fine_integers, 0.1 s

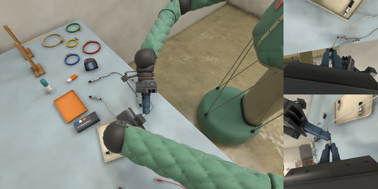R 668 512 920, -16 81 -57, 50 -43 -75, 9. L 685 550 922, -12 -64 -76, 69 -60 40, 10. Camera 604 818 1527, 13 -53 -84, -98 -19 -3
66799,51159,92016,-20783,-6567,-1261,862,68517,54978,92182,23250,8870,-4843,1007

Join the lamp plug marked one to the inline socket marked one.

67231,51519,91993,-20694,-6307,-1305,0,68283,54678,92102,23215,8795,-5007,8
